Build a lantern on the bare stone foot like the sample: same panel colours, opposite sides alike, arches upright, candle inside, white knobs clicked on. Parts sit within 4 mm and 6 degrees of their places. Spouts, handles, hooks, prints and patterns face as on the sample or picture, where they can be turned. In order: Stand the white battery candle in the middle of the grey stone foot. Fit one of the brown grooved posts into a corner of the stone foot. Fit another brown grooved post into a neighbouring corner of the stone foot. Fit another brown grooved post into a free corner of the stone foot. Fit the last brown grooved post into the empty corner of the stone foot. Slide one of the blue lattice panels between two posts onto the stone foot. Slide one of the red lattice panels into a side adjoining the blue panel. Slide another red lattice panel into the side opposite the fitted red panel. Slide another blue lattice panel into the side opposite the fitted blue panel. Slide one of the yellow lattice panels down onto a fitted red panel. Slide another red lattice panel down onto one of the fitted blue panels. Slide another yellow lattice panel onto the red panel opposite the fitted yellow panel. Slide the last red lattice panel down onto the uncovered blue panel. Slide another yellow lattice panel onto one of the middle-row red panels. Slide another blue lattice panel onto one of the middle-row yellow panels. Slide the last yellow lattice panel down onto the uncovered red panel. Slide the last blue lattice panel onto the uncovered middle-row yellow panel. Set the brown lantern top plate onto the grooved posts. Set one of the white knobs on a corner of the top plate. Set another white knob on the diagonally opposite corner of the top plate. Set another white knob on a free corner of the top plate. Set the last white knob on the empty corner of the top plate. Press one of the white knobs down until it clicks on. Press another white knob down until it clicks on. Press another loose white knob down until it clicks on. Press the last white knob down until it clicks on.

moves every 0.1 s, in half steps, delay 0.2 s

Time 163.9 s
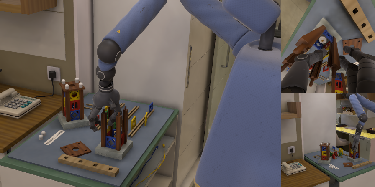C522 R470690626501597523407509466031t500486677i515557678m485521678e534544667

R501494499
R501488499
R502480496
R502470496
R500452497
R500432497e526460495
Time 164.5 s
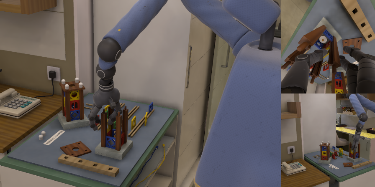C522 R470688626501597523407509466030t500486677i515557678m485521678e534542667

R500414497e533448491
R501406499e538448491
R502412517e544456500
R503432541500502497500e545470513
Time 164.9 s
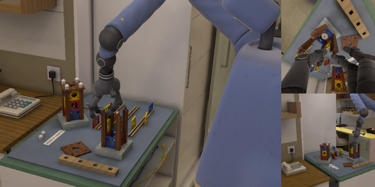C522 R470677626501597523407509466030t500486677i515557678m485521678e540534666

R505484569499504496500e533502532
R507536589499506496500e520532547
R508564599500506497500e515548554
R508566599500506497500e515550551
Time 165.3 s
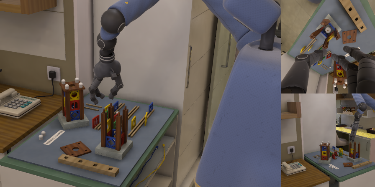C522 R471662634502597522406510467030t500486677i515557678m485521678e549527668

R510564598500506497500e514550547
R510562595e511550544
R510564595501504499500e514564553
R510564598499506499500e519584564
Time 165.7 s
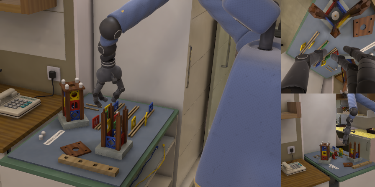C522 R472675654506598521405512470030t500486677i515557678m485521678e553537679

R508564599499506499500e517580556
R508562594501504499500e510560537
R506558571501502499500
R504552545501502499500
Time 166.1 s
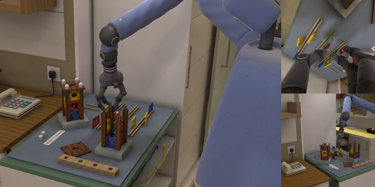C522 R474691678509598519404513474030t500486677i515557678m485521678e557552690

R502538523
R501526507e498540516
R500510500e505536517
R501504499e505530514
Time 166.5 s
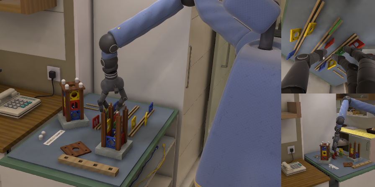C522 R475703690511598519404515476030t500486677i515557678m485521678e557560694

R499498496
hold
hold
hold
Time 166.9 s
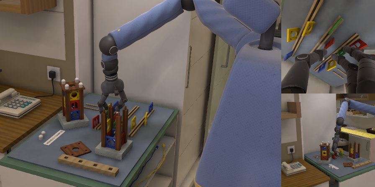C522 R475704690510598519404515476030t500486677i515557678m485521678e558565697

R503498486
R506502475500502500500
R508514471
R505524473
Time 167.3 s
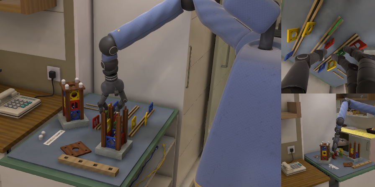C522 R476705689510598519404515476030t500486677i515557678m485521678e558565697

R502528484
R497522494
R497512500
hold
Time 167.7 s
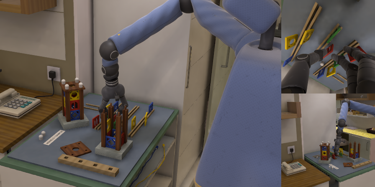C522 R477709684510598519404515477030t500486677i515557678m485521678e556568697

R500498497
hold
hold
hold
Rt500502499m500488498
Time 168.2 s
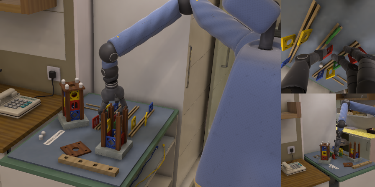C522 R476711685510598519404515477030t500486677i515557678m485521678e555570697

hold
Rm500490499
hold
Rm500497500
Rt500501500m500496499
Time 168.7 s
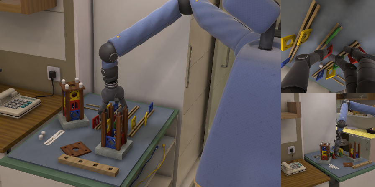C522 R476711685510598519404515477023t500488676i515557678m485510677e555570697

Rm500495499
Rt500502500
Rt500503500m500495498
Rt500504500m500496498
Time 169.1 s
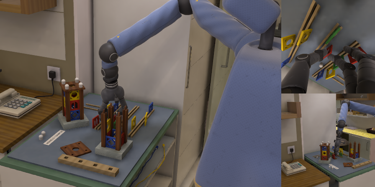C522 R476711685510598519404515477023t500487677i515557678m485508677e555570697

Rm500497497
hold
R500496497
R500486497
R502472496
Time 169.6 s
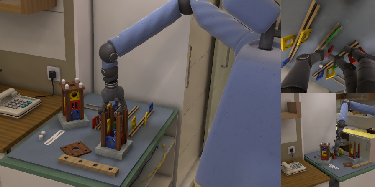C522 R476711685510598519404515477022t500489678i515557678m485508676e555570697

R502448496e510472496
R502428496e516458493
R500410492500496500500e520450492
R501402483499490499500e522448491
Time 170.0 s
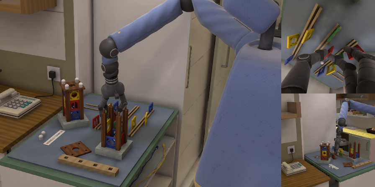C522 R476704685510598519404514477022t500489678i515557678m485509676e557566697

R501398475499484499500e523442487
R501398466497480500500e523442484
R500400453496472498500e523444484
R500404442496464498500e520446481
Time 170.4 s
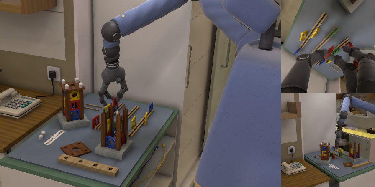C522 R476686682508598519406514470022t500489678i515557678m485509676e562553694

R499414426496454498500e519448479
R500424412494446500500e516452479
R500436398494436500500e512456478
R499450391496428498500e505464479
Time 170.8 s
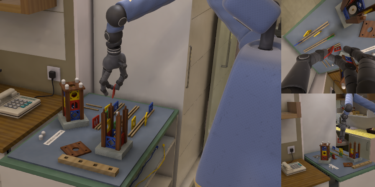C522 R476664668503598517420512441022t500489678i515557678m485509676e567540690

R498460384497424500500e501468477
R500464380499424501500e498470477
R501466378500422503500e497472476
R499468383501424504500e494472476
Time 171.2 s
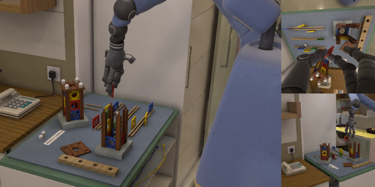C522 R476654644494599514461511408022t500489678i515557678m485509676e569531684

R499476388504428504500e488476476
R499486400504436504500e484484477
R498514428503454503500
R500538453501470501500
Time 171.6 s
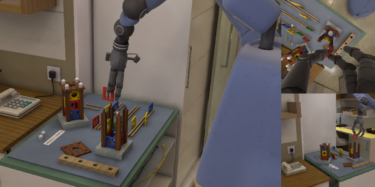C522 R476649623485598511509513401022t500489678i515557678m485509676e567523677

R499542476499486501500
R499530490499494501500
R502514496
R502502496
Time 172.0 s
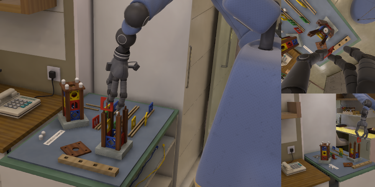C522 R475655612481598508533514407022t500489678i515557678m485509676e561525675

hold
hold
hold
hold
R503498503504500496500
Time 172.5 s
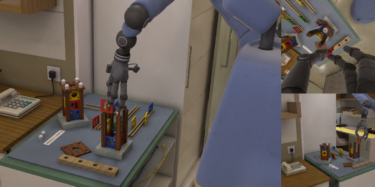C522 R475656612481598508533514407022t500489678i515557678m485509676e560526676

R504496510507500490500
R505492517510502482500e478482468
R506492524513502479500e473480462
R508504520510500485500e478494477
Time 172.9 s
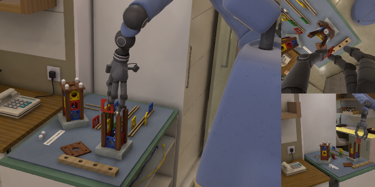C522 R476656613484598510534515407022t500489678i515557678m485509676e559525674

R507520516e487508498
R505524509
R504522502
R502518496
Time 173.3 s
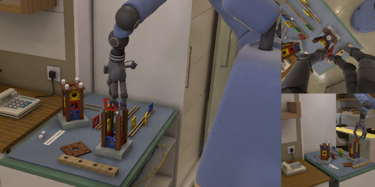C522 R477658618494598516535517408022t500489678i515557678m485509676e555523669

R500512494
R499504496501500501500
R500502497501500504500
R507504496504500513500
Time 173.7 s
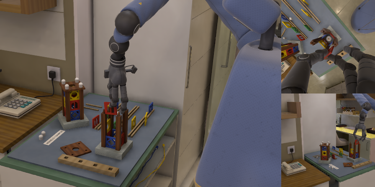C522 R478662619494598517535518408022t500489678i515557678m485509676e553526669

R511508495506500519500
R510506493505500514500
hold
hold
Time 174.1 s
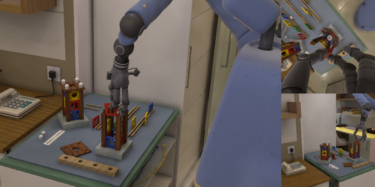C522 R478664619486597519534523409022t500489678i515557678m485509676e554526671

hold
hold
hold
hold
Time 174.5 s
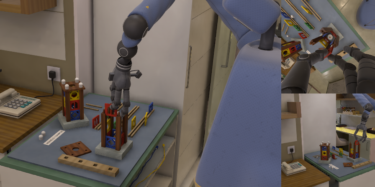C522 R479664618484597520533524409022t500489678i515557678m485509676e554526671

R501498499
hold
hold
hold
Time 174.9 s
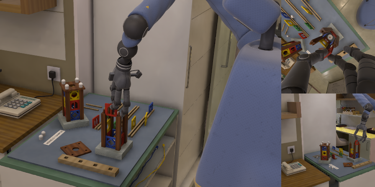C522 R479664619484597520533524409022t500489678i515557678m485509676e554526671

R500504494511500498500
R500510494520502495500
R497514491
R499520496e480508491
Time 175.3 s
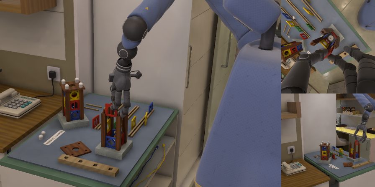C522 R479665619485596525533528410022t500489678i515557678m485509676e552525669

R504534502496500501500
R504548502490502504500
R501558501487502504500
R500562500489502502500
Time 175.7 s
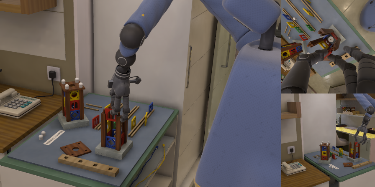C522 R479670618486595527533531411022t500489678i515557678m485509676e546526665

R500560497493502501500e486550529
R502554496e480540514
R502538496e483530508
R500524497e490526510
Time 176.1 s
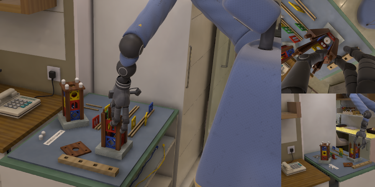C522 R479685619485597520530524408021t500489678i515557678m485509676e544538672

R500510497e498514510
Re500504503
hold
hold
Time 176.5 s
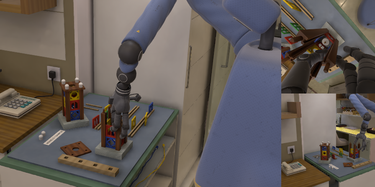C522 R479690619485597520530524408021t500489678i515557678m485509676e541542673

hold
hold
Rt500496500m500512501
Rt500494500m500510499
Rt500493500m500509499
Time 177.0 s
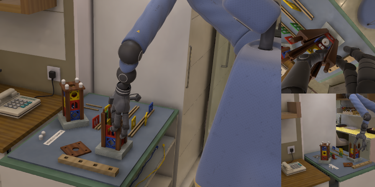C522 R479690619485597520531524408021t500489678i515557678m485509676e541542673

Rt500498500m500508501
Rt500502499m500504502
Rm500502502
hold
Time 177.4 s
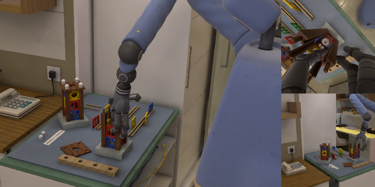C522 R479690619485597520531524408033t500483678i515557678m485521676e541542673

Rm500499501
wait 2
R501494499
R501488499
R501478499
R500468497
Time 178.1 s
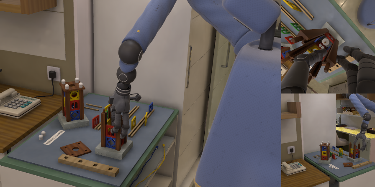C522 R479690619485597520531524408031t500485677i515557678m485521678e541541673

R500444497
R500420497
R502404496e550442494
R503398500500498500500e557440493
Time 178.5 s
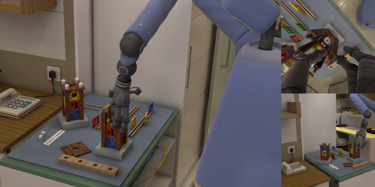C522 R479680619485597520530524408031t500485677i515557678m485521678e545537673

R509398513500488497500e572446506
R519410532499476493500e585462527
R534460559498456489500e592498557
R545514583495440486500e592532578
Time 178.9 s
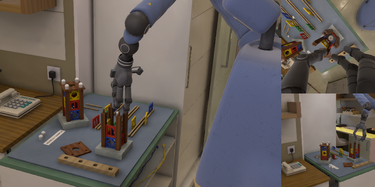C522 R481659621484597519537523410031t500485677i515557678m485521678e558524672

R549548594495434486500e589552586
R548556592495434489500e582558579
R548558586495434491500e581560572
R550556585493434493500e581558563
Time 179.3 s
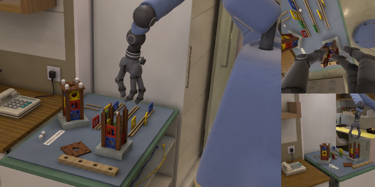C522 R489661636487599510568516429031t500485677i515557678m485521678e578528686

R550558585493434496500e580558556
R550558588494434497500e578558551
R548558589493432498500e575554545
R548558589492432500500e568552538
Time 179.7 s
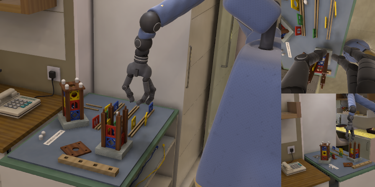C522 R501676658491600497597508475031t500485677i515557678m485521678e595540700

R550558588491434503500e561548530
R551558586491436505500e554544526
R546556581491438505500e542546524
R536556565494450505500e532564528
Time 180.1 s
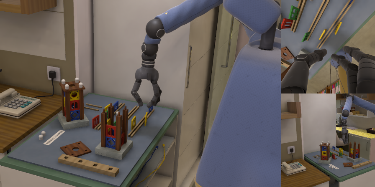C522 R510688675494599487598508518031t500485677i515557678m485521678e610550708

R525554545496466504500e527578529
R513540523499482501500e516564523
R504526504e507546516
R499510496e504528510
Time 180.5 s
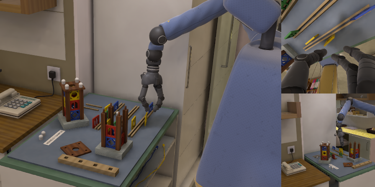C522 R518700689497598479585514551031t500485677i515557678m485521678e618562713

R500504497e508526509
Re507524507
hold
hold
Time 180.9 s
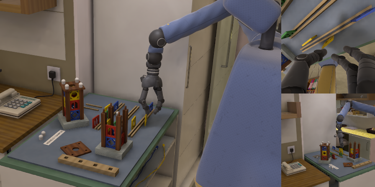C522 R519704690497598479583514554031t500485677i515557678m485521678e619570716

hold
hold
hold
R499496496
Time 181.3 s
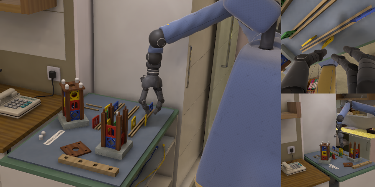C522 R519705690497598479583514554031t500485677i515557678m485521678e620571716

hold
hold
Re504516504
R496498504
R490500512e501524507
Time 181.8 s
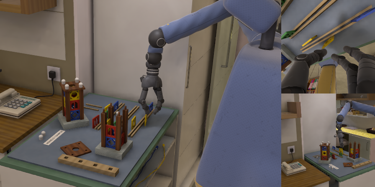C522 R519704690497598479583514554031t500485677i515557678m485521678e619571716

R480500522500502500500e494532508
R477504528500504500500e493540510
R481516521e493544510
R493526510501502501500e496538507
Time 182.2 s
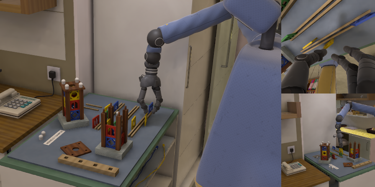C522 R516705693497598479584514553031t500485677i515557678m485521678e619576717

R501524501
R504516496
hold
hold
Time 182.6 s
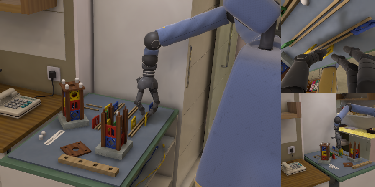C522 R514710697496598479584514552031t500485677i515557678m485521678e618582718

R501498499
hold
R500498497
hold
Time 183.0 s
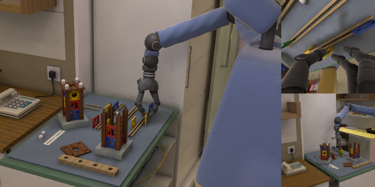C522 R514711696496598479584515552031t500485677i515557678m485521678e618583719

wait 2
Rt500503500m500488499
hold
Rt500502500m500489499
Rm500495499
